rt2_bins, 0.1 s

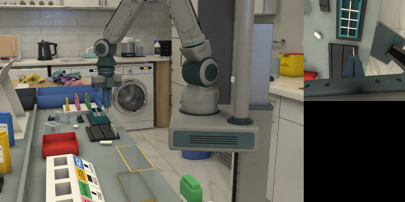R 424 42 95, 0 0 -100, -81 -58 0, 1. Base. Camera 110 1258 381, 11 -97 -21, -99 -11 -1

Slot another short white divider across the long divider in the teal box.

0 135 117 128 128 128 163 254 128 128 128
